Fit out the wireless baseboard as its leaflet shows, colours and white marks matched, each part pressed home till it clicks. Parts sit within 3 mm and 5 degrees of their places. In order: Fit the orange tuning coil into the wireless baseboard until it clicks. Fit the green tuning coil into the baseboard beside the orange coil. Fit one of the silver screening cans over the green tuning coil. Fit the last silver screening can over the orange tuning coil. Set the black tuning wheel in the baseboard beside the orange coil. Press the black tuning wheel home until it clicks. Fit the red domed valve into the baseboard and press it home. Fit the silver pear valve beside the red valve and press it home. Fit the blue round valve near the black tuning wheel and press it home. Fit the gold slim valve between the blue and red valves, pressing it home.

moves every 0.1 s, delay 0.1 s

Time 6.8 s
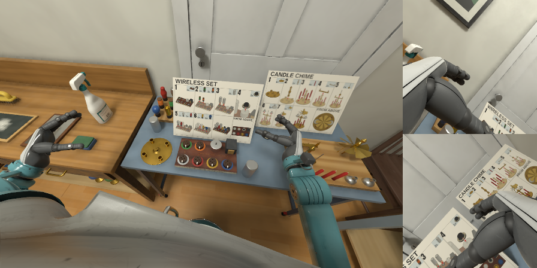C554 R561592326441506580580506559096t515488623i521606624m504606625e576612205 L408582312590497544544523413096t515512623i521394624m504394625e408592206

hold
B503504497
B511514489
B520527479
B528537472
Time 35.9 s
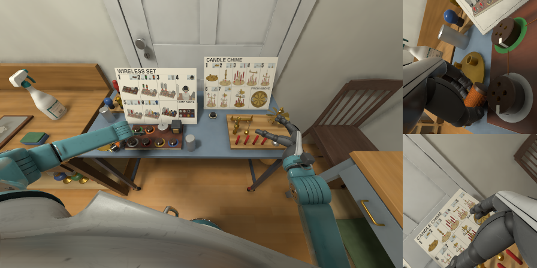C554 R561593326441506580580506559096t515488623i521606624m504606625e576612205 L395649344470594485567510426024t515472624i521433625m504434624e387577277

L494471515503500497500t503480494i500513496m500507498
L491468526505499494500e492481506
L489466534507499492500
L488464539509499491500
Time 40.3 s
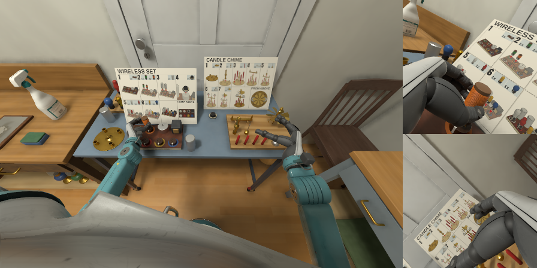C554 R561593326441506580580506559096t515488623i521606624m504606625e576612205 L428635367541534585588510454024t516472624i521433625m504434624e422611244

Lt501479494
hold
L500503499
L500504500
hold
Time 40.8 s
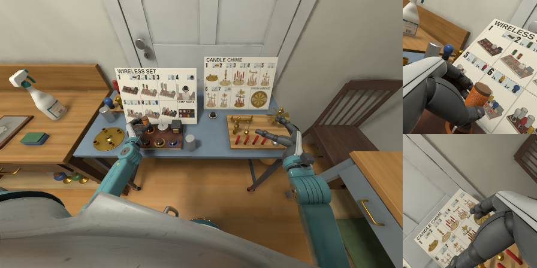C554 R561593326441506580580506559096t515488623i521606624m504606625e576612205 L428636366541534585588510454024t515472624i521433625m504434624e423611244

hold
hold
L500503500t502471489i499520493m500509497
L500506500500501500500t502469488i499521493m500510497e508502499
L500507500500502500500t502468487i499522492m500511497e511503499
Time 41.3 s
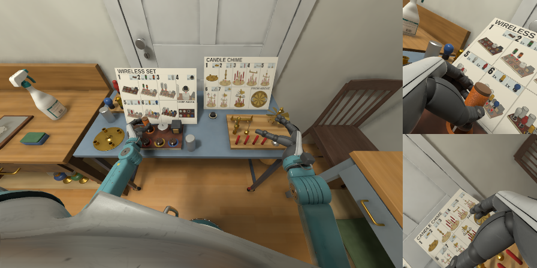C554 R561593326441506580580506559096t515488623i521606624m504606625e576612205 L428637366541534585588510453023t515472624i521433625m504435624e425612244

L500506500500502500500e510502500
L500508500500502500500e508502501
L500511501
L500512500499501500500
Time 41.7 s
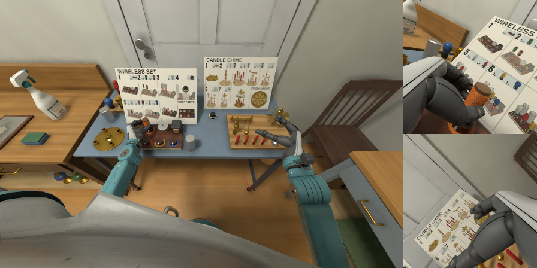C554 R561593327441505580580505559096t515488623i521606624m504606625e576612205 L428638367543533584587511451023t516472624i521433625m504435625e428613245

L501513500
L501513500498501500500t501467487m501511496
L501511500
L501505501498499500500
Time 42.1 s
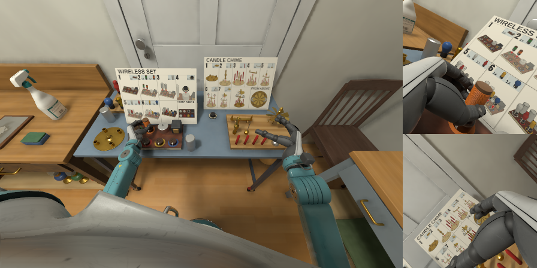C554 R561593327441505580580506559096t515488623i521606624m504606625e576612206 L428639367544532584586511451023t519472624i521433625m504435625e429613245

L501500501
L501497501498498500500
L501496501
L501496501
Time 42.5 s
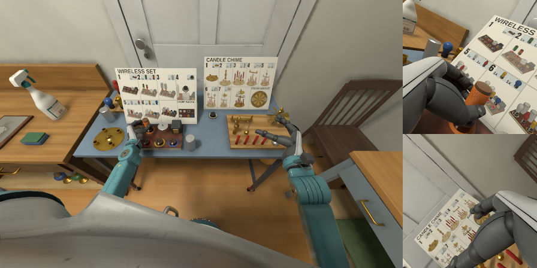C554 R561593326441506580580506559096t515488623i521606624m504606625e576612205 L428638366542534584587511452023t517472624i521433625m504435625e427612244

Lt503467487
hold
hold
L500498501501499500500t502483495i500511497m500506498
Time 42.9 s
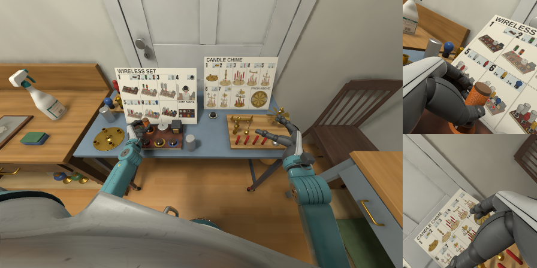C554 R561592326441506580580506559096t515488623i521606624m504606625e576612205 L429638366542535584587510452023t516472624i520433625m504435625e426612244

L501499500t500499500i500501500m500501500
Lt500501500i500499500m500499500
Lt500501500i500498500m500498500
Lt500501500i500498500m500498500
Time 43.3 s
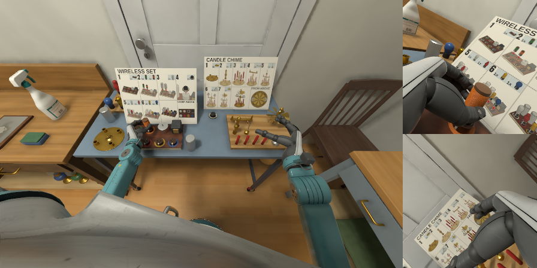C554 R561593326441506580580506559096t515488623i521606624m504606625e576612205 L429638366541534585588511453027t516475625i520431625m504433625e428612244

L500501500t501502500i500498500m500497500
Lt500509500i500491500m501491500
hold
Lt499505500i500495500m500495500
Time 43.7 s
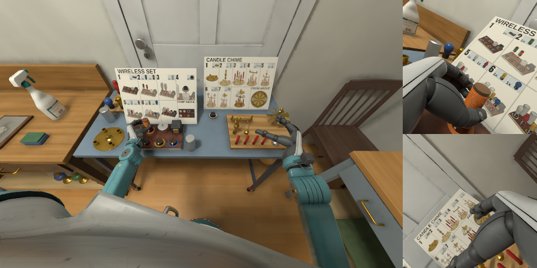C554 R561593326441506580580506559096t515488623i521606624m504606625e576612205 L428638366541534585588511453042t516481625i521424625m504425625e428612244

Li501500500
hold
hold
Li500501500
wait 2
L495494491
L491486482
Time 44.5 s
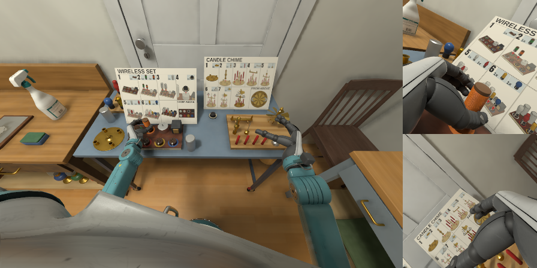C554 R561593326441506580580506559096t515488623i521606624m504606625e576612205 L428638366541534585588510453043t515482625i521424625m504424625e426612242

L489481476
L492478476500502500500e469486477
L499473475499505500500e460480478
L507469475498509501500e454474481
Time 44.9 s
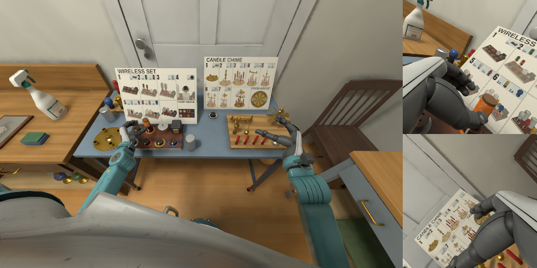C554 R561593326441505580580506559096t515488623i521606624m504606625e576612205 L425629356542534584587510452043t515482625i521424625m504424625e413606232

L515466475497513501500e450468487
L520465478496516501500e448463496
L520474489496517502500e453463510
L517485502496518502500
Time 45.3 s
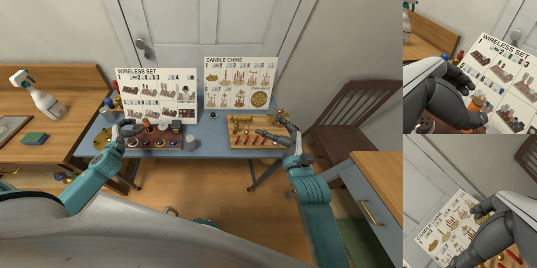C554 R561593326441505580580506559096t515488623i521606624m504606625e576612205 L432615346557539572576509436043t515482625i521424625m504424625e393592231

L514498516496518502500
L510508525497517502500
L506510526498513502500
L503508520498510502500
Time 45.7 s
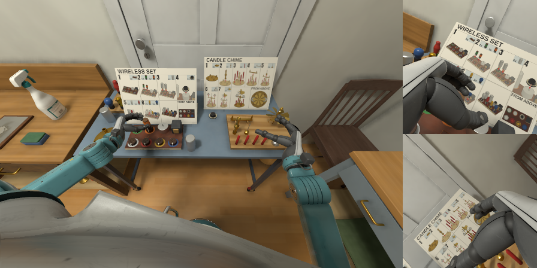C554 R561593326441506580580506559096t515488623i521606624m504606625e576612205 L438616352571544555558507419043t515482625i521424625m504424625e383583246

L501505511
hold
hold
L500500500500500500500
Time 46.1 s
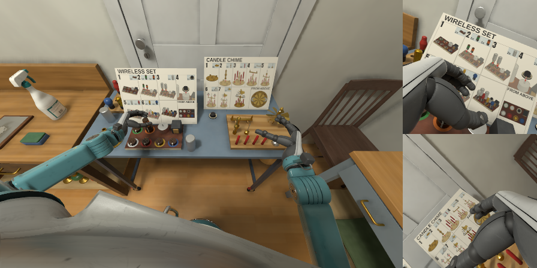C554 R561593326441506580580506559096t515488623i521606624m504606625e576612205 L439618356574546549552507415043t515482625i521424625m504424625e382582250

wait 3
B500501500
B501505500
B502513500
B504523500
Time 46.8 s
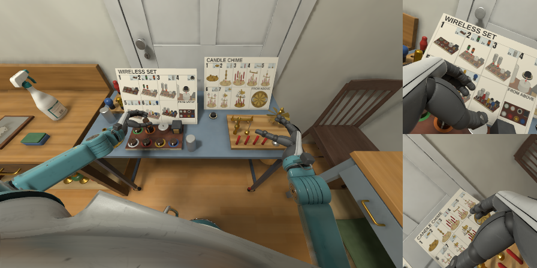C554 R561593327441505580580506559096t515488623i521606624m504606625e576612205 L438618356574546549552507415043t515482625i521424625m504424625e382582251

B505532501
B507541501
B508548501
B509554501
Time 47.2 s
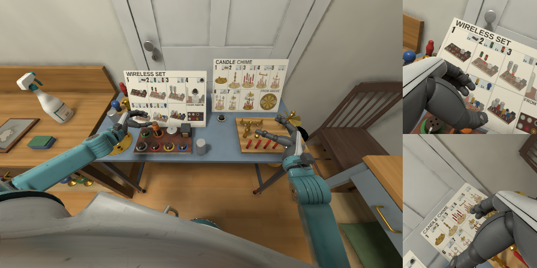C554 R561593327441505580580506559096t515488623i521606624m504606625e576612205 L438618356574546549552507415043t515482625i521424625m504424625e382582251

B510559501
B511563500
B511565501
L500500500 B511567501
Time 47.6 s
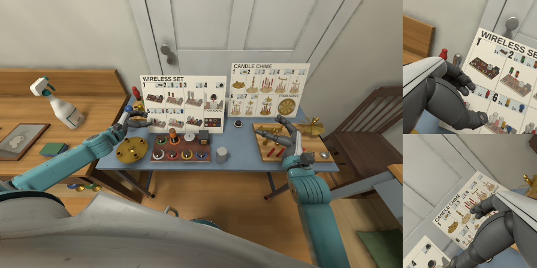C554 R561593326441506580580506559096t515488623i521606624m504606625e576612205 L438618356574546549552507415043t515482625i521424625m504424625e382582250

B511567501
B511565501
B510562501
B509558501
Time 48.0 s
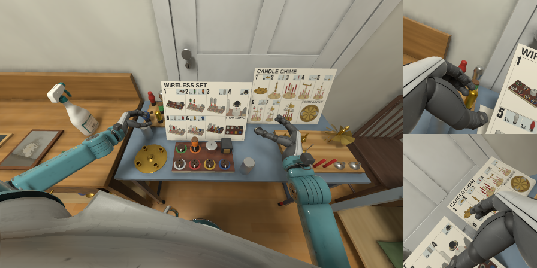C554 R561593326441506580580506559096t515488623i521606624m504606625e576612205 L439618356574546549552507415043t515482625i521424625m504424625e382582250

B509553501
B508547501
B507540500
B505531500
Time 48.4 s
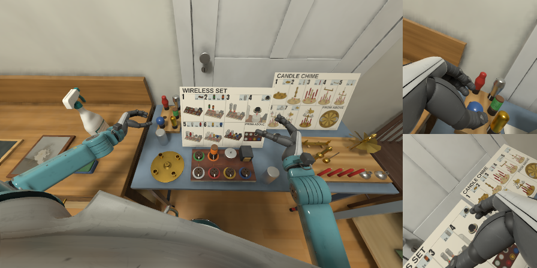C554 R561593326441506580580506559096t515488623i521606624m504606625e577612205 L439618356574546549552507415043t515482625i521424625m504424625e383582250

B503522500
B502513500
hold
hold
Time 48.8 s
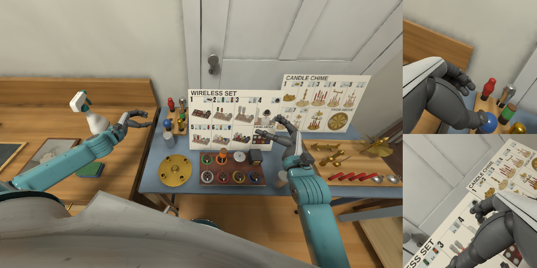C554 R561593326441506580580505559096t515488623i521606624m504606625e577612205 L439618356574546549552507415043t515482625i521424625m504424625e383582250

hold
hold
hold
hold
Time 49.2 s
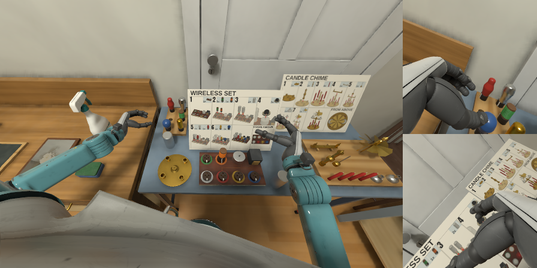C554 R561593326441506580580506559096t515488623i521606624m504606625e576612205 L439618356574546549552507415043t515482625i521424625m504424625e382582250

hold
L503501510499505501500
L505502521498510502500
L507502529498513502500
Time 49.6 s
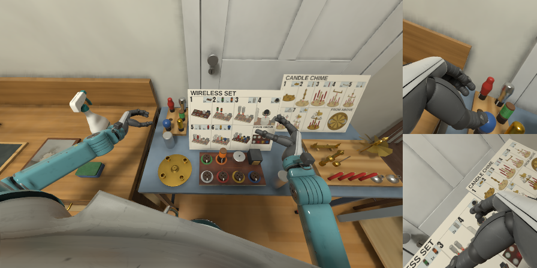C554 R561593327441506580580506559096t515488623i521606624m504606625e576612205 L440618360577547543546506412043t515482625i521424625m504424625e381579257

L508502532498514503500
L507502531498514503500
L505501529498513503500
L504501526498512503500
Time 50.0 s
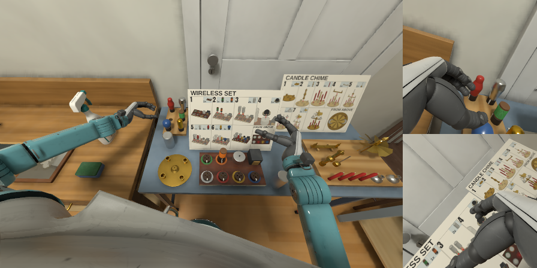C554 R561593326441506580581506559096t515488623i521606624m504606625e576612205 L443620372582551526528505404043t515482625i521424625m504424625e383570276

L505501528498512504500
L507502533498514504500e525491542
L507502532499514504500
L507502525499512504500
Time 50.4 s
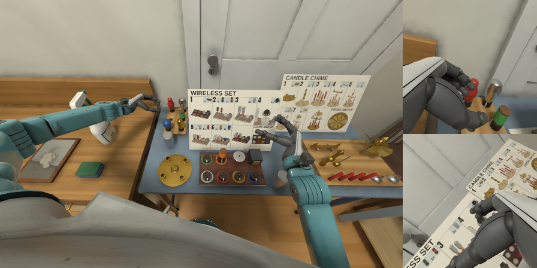C554 R561593326441506580581506559096t515488623i521606624m504606625e576612205 L445621384583555509509503400043t515482625i521424625m504424625e392566293

L504500516499507503500
hold
hold
hold
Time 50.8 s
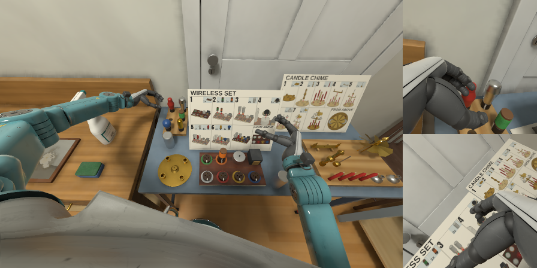C554 R561593326441506580580506559096t515488623i521606624m504606625e576612205 L446621388582557503502503400043t515482625i521424625m504424625e397566298

L500501500
hold
L500493496
L501480489
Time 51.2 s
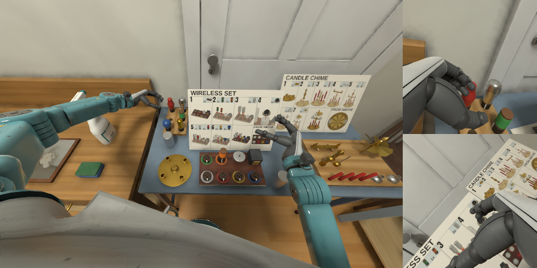C554 R561593326441506580580506559096t515488623i521606624m504606625e576612205 L446620387582557503502502400043t515482625i521424625m504424625e396565297

L501468486
L501462487
L500470498
L499486514
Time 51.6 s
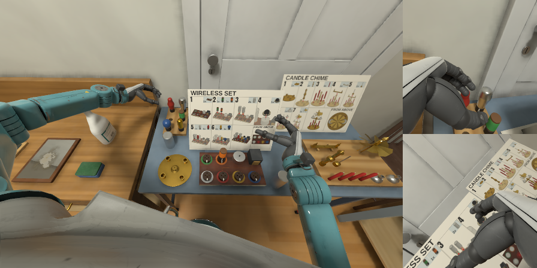C554 R561593327441505580580505559096t515488623i521606624m504606625e576612205 L447607383582558504503503400043t515482625i521424625m504424625e388556294

L499497518
hold
hold
hold
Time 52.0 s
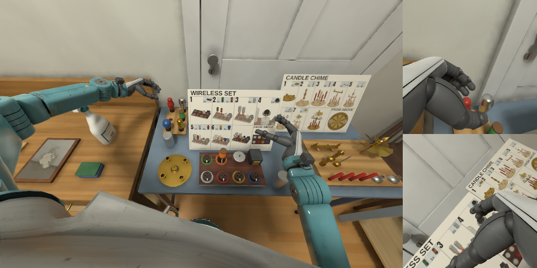C554 R561593326441506580580506559096t515488623i521606624m504606625e576612205 L446606388582557504502503400043t515482625i521424625m504424625e391556297

hold
L500500501
hold
B500500494
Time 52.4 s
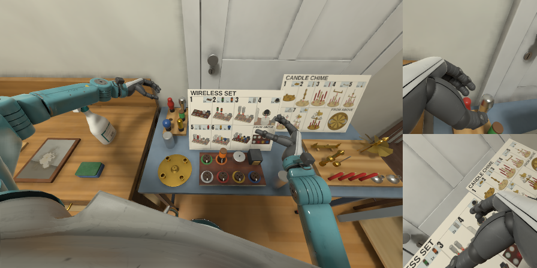C554 R561593326441506580580506559096t515488623i521606624m504606625e576612205 L446606388582557504503503400043t515482625i521424625m504424625e391556297

B500501480
B500503463
B499504448
B499505440
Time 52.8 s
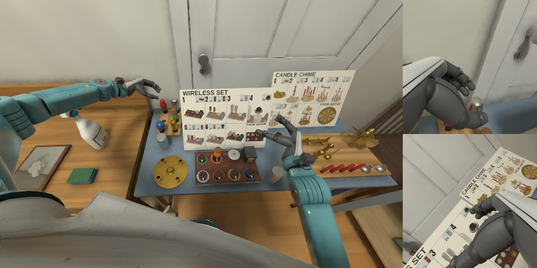C554 R561593326441506580580506559096t515488623i521606624m504606625e576612205 L446606388582557504503503400043t515482625i521424625m504424625e391556296

B499505440
B500504448
B500503462
B500501480
